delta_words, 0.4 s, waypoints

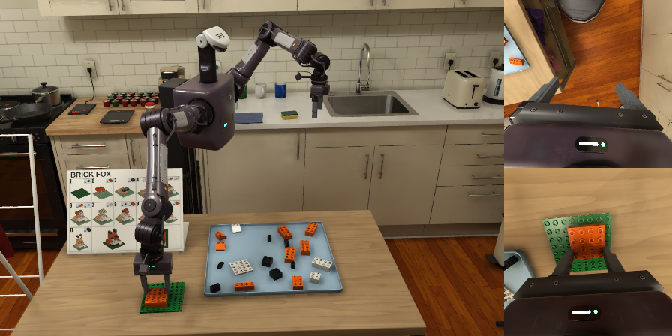R -312 956 1090, 0 100 -1, -100 0 -5, 56. L 269 639 1831, 0 100 0, 31 0 95, 110. Base. Camera 993, -1 44 90, 100 2 0

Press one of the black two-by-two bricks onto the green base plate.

R right 1 up 1 away 2 tipaway 0 open 15 L away 2 B500500500
